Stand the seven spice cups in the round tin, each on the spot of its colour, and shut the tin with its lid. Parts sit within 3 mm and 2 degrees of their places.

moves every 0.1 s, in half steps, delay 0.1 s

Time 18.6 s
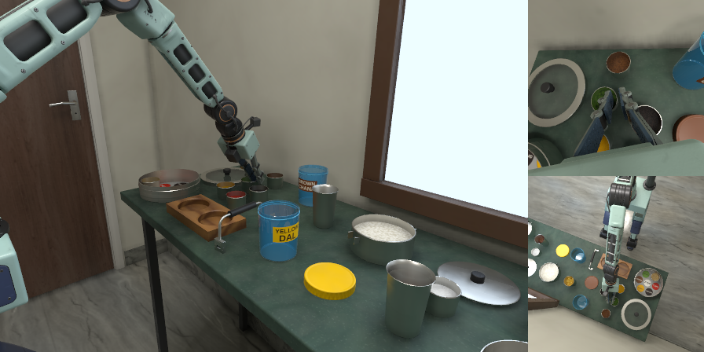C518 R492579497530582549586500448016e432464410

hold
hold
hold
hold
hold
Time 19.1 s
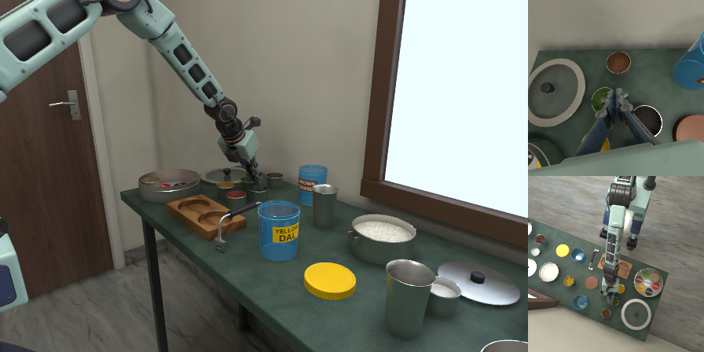C518 R492579497530582549586500448003e432464410

hold
hold
R498474501500496500500
R493448499500492500500
R472432494500486500500
R445430490501480502500e478446457
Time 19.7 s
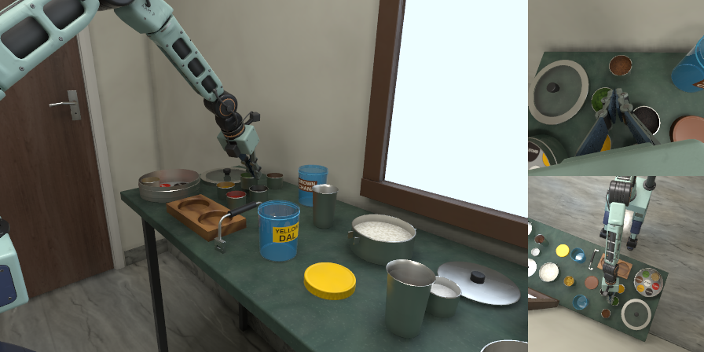C518 R491571497528582550588500452003e430458405

R421438487501478502500e472444454
R404454484498476501500e473450453
R399470483498476501500e476458454
R397478484498476501500e481466458
R394484483500474500500e482470460
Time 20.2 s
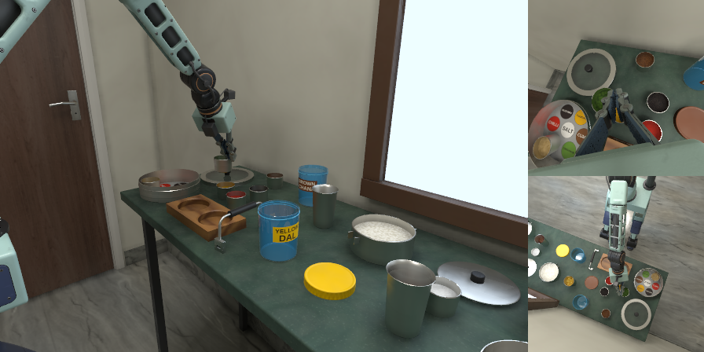C518 R467558493516582555596500472003e423445393

R391488482501474502500
R393494481499476503500
R394500483499476503500
R394510483498476501500
R406520483500478500500
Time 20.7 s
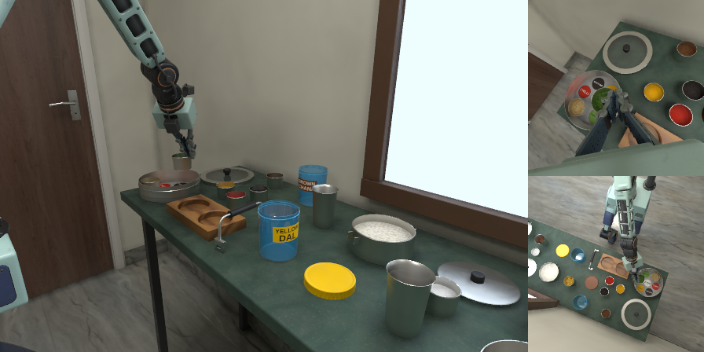C518 R438556487503582557600500495003e418439385

R434532489501484502500
R466540495499488503500
R486530498
R497514499
hold
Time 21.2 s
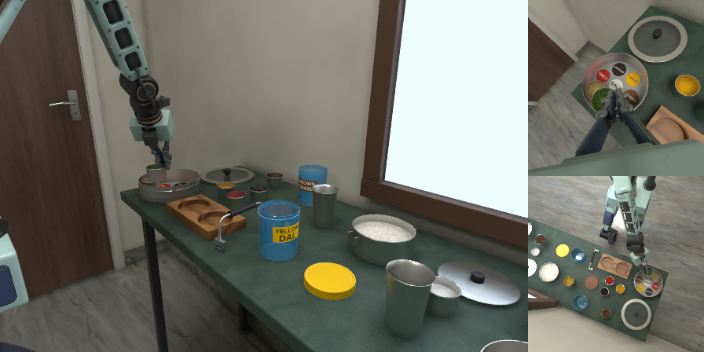C518 R425564485496582557600500506003e424442386

hold
hold
R498506501502500499500
R498516501
R498530501
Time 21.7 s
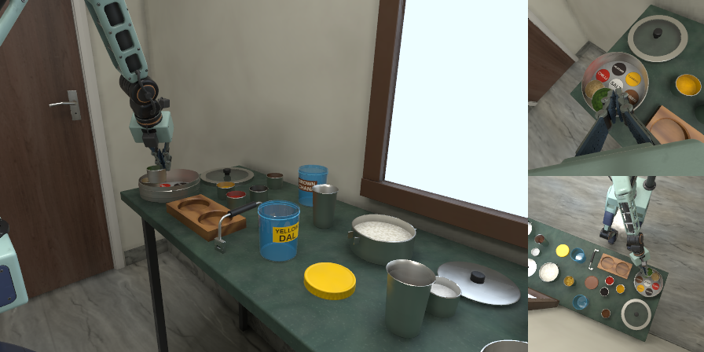C518 R425565485496582558600500506003e425443387

R500540500
R500544500
R500542500
R500532500
R499520498
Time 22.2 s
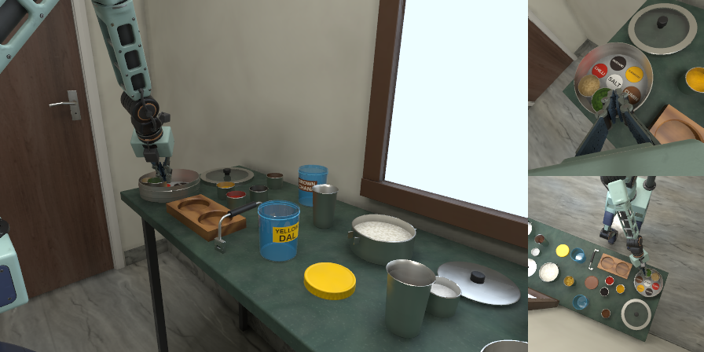C518 R425576485496582558600500506003e432450392

R502510499
R500506500499500498510
R500504500499500498507
hold
hold
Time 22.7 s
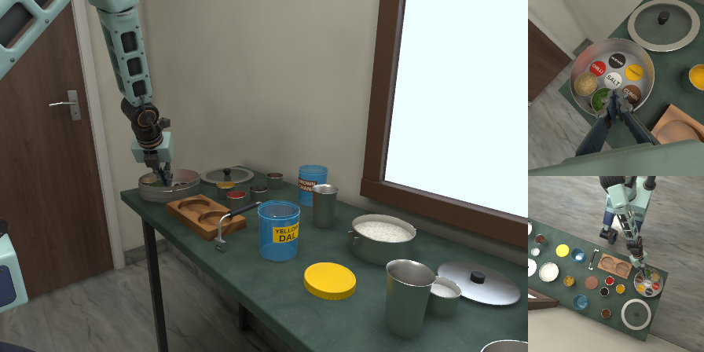C518 R425578485497582558600499506003e432450393

hold
hold
hold
hold
R500478500
R503454501500500500503
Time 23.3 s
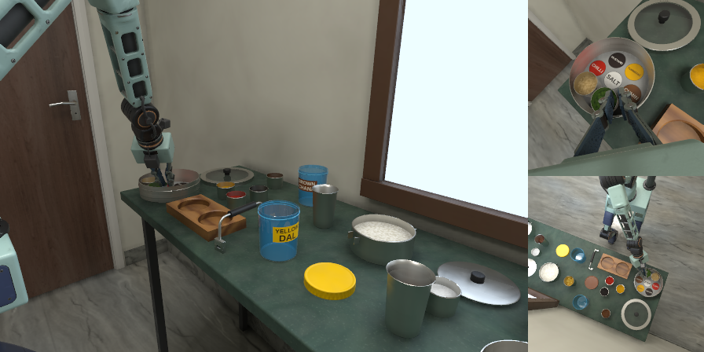C518 R425576485497582558600499506013e431449392

R513438504500504500500
R529436512500508500500
R555446523500514500500
R578460529500520500500
R590476534501522502500
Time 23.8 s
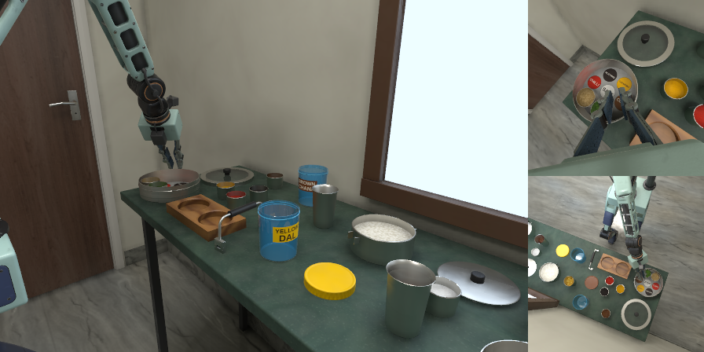C518 R436562490503582558600499496016e421442389

R593486535500524500500
R594494534500524500500
R591496536500524500500
R595500536500524500500
R594504537501524497500
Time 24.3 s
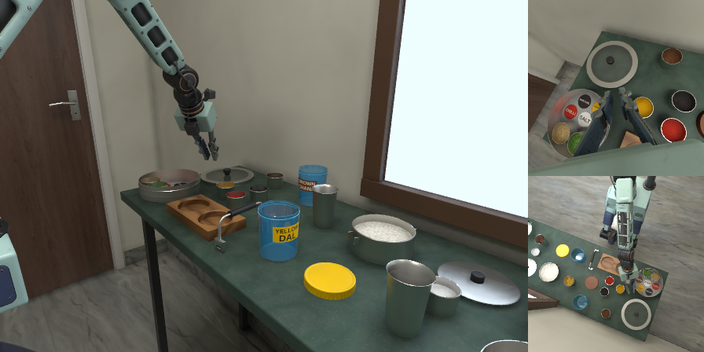C518 R462559500515582555596501474016e421448400

R593506535501524497500
R593508535502524499500
R593512535500524500500
R593516535499524498500e504560559
R587524534501524497500e507568557
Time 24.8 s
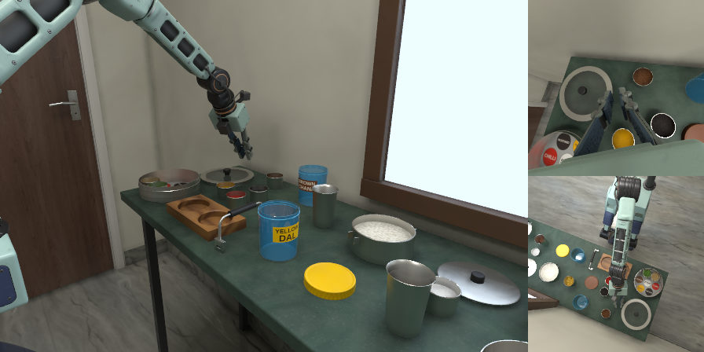C518 R489562510527583550588500452016e423462414

R579534531502522499500e514574549
R557540522502516499500
R531538511502510499500
R513526504502506499500
R505512502
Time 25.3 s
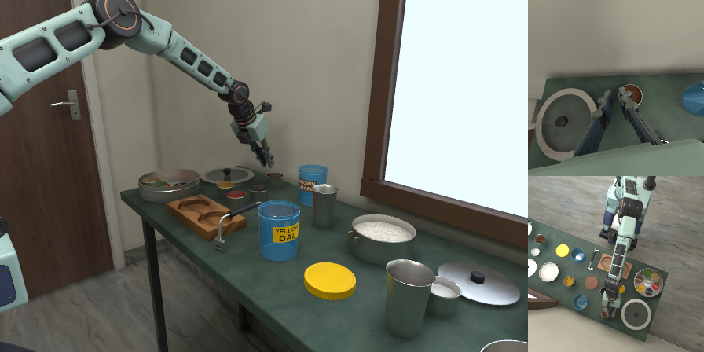C518 R502571515533582546581501441016e426477423

R500504500
hold
hold
hold
R500512500
R501522497
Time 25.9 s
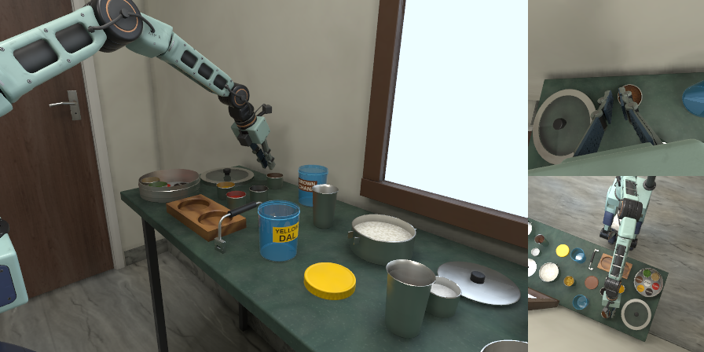C518 R502572515533582546581500441016e426477423

R502528499
R500526500
R498520501
R500510500
R500504500
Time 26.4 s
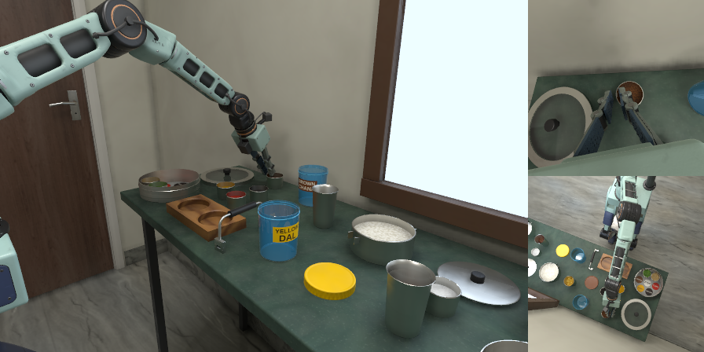C518 R502578515533582546581500441016e427480424

hold
R500500500500500500484
hold
hold
hold
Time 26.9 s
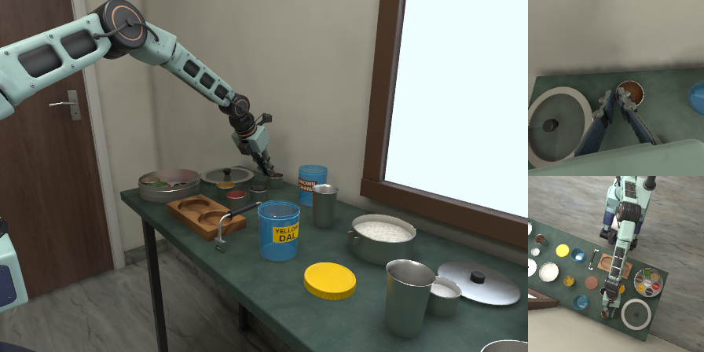C518 R502578515533582546581500441003e428480424

hold
hold
hold
hold
R497476499
R494452497
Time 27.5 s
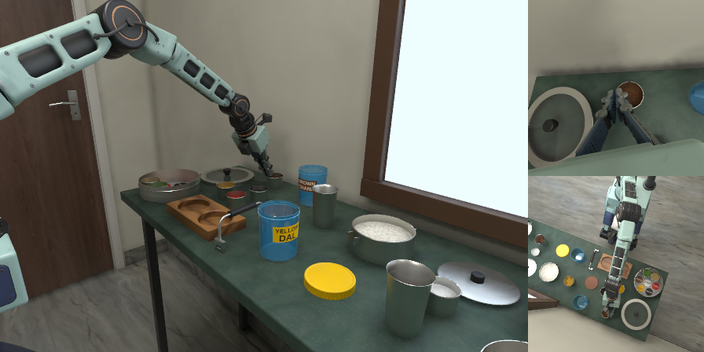C518 R502578515533582546581500441003e427479424

R473434491
R447432485
R425440478
R413458471
R404470471
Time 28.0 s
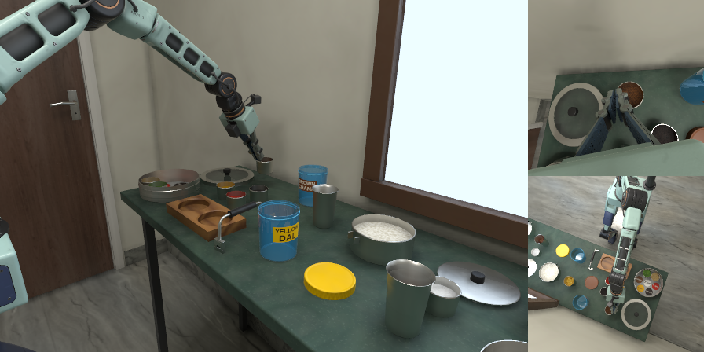C518 R489562511534582547581501441003e415462418

R398476469
R398482469
R400488468
R398490469
R397492470
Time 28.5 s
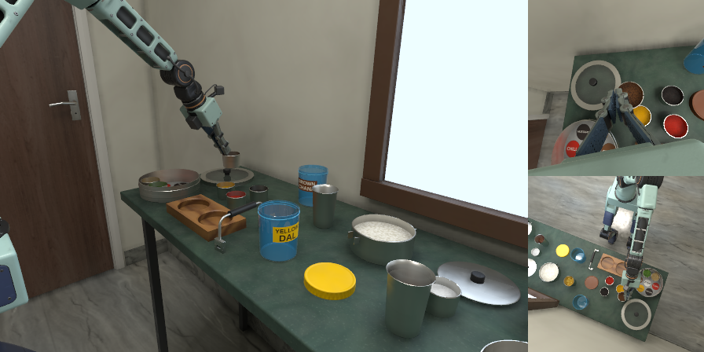C518 R461557502533582547581501441003e395449409

R398498469
R398502469
R401512470
R410522474
R437532483
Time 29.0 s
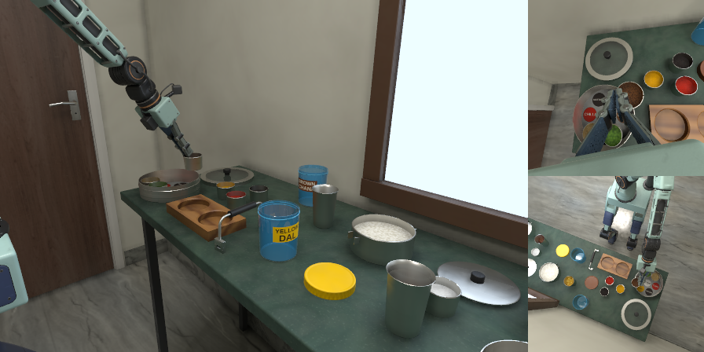C518 R434558493533582547581500441003e375444402

R466538491
R488530495500500500500
R497512499
R499504498
R500502500
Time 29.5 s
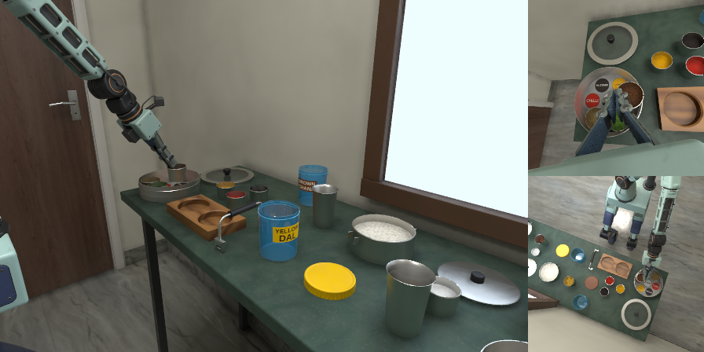C518 R427564491534582546581500441003e372446404

hold
hold
R501506502
R501514502
R500528500
R499538498
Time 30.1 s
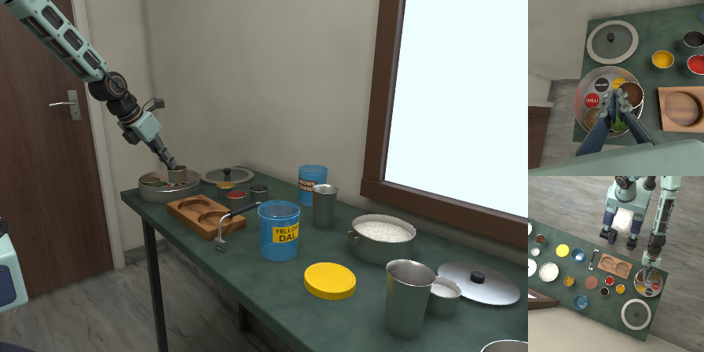C518 R427567492534582546581500441003e373448406

R500544500
R500544500
R500532500
R499518498
R499510498
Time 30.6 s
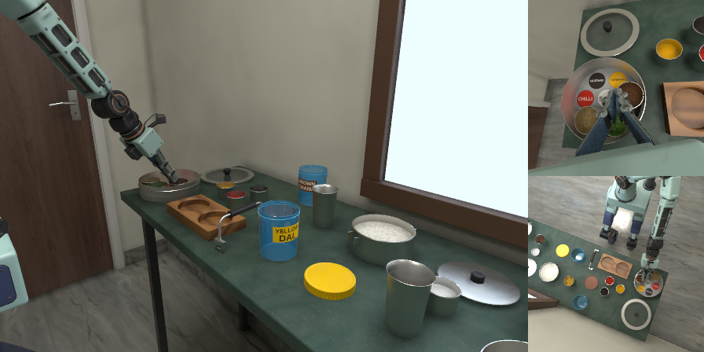C518 R427577492534582546581500441003e375452412

R500506500500500500510
R500502500498500501507
R500502500
hold
hold
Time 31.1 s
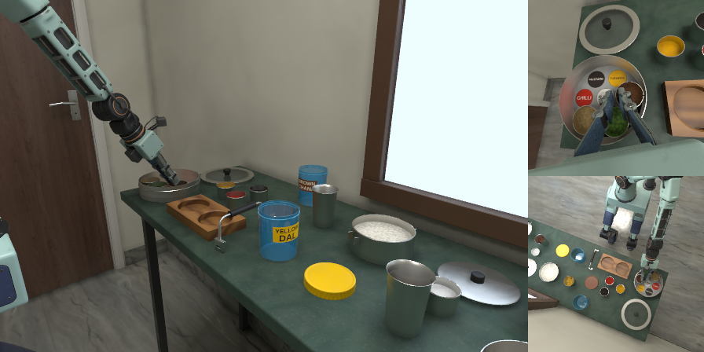C518 R427578492533582546581500441013e375452412

hold
R500478500
R502452499500502500503
R514432488500504500500
R528426476500506500500
R550438458500512500500
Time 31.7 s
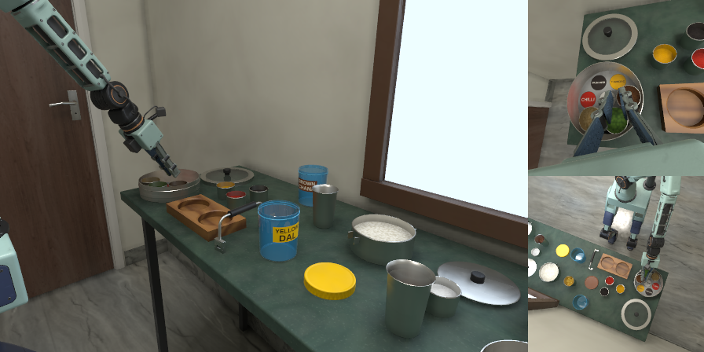C518 R429567490534582545580500439016e373446404

R566452445499516498500
R576468438499518498500
R580474436500520500500
R582482433500520500500
R581488431500520500500
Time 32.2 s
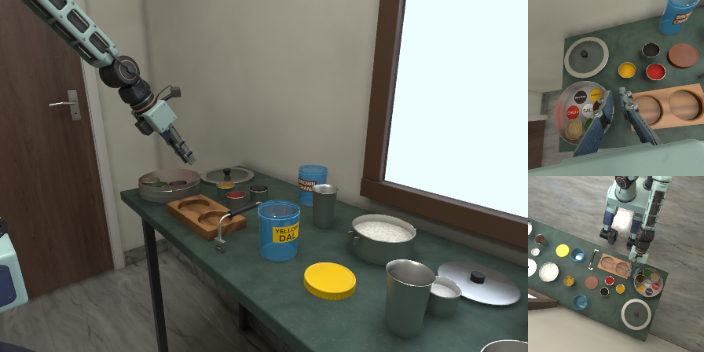C518 R448556474541582539569500428016e379440396

R580492434499520498500
R580494434499520498500
R582496433499520498500
R582498433500520500500
R581498431500520500500
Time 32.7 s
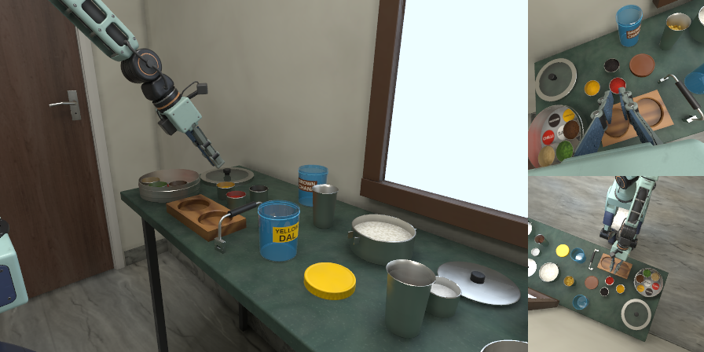C518 R471554455548582531555500416016e388438393

R581500431500518500500
R580500432499518498500
R582500433499520498500
R579500434500520500500
R581500431500520500500e539508507
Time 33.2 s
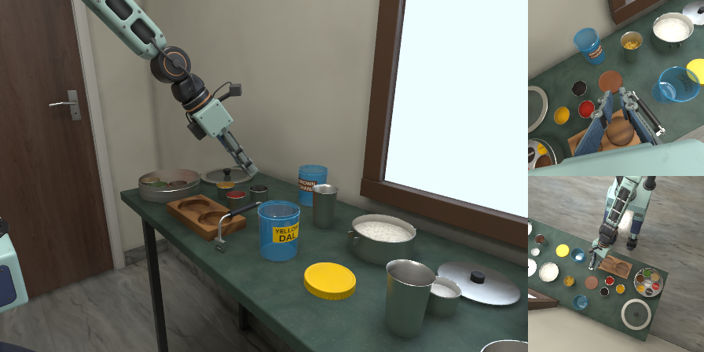C518 R493554437553582522538500408016e400438392

R580500432500518500500e540510508
R580500434499520498500e545512504
R580502432499520498500e547514503
R580500432500520500500
R581498431500520500500
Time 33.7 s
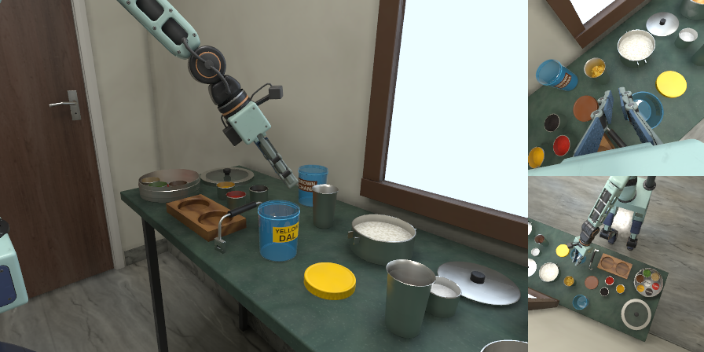C518 R515554418556582512521500402016e413441393

R582500433500518500500
R580502434499518498500
R578502433499520498500
R576504434500520500500
R580506432500518500500
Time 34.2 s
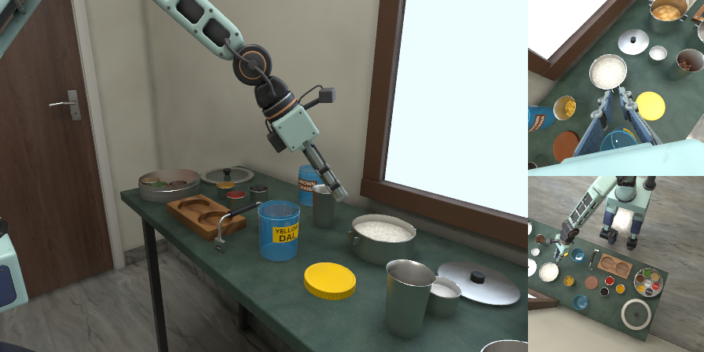C518 R538554400557582501502500400016e428448394

R580510432499518498500
R579514434499518498500
R579520434501520497500
R577528435501520497500
R571540441499518498500
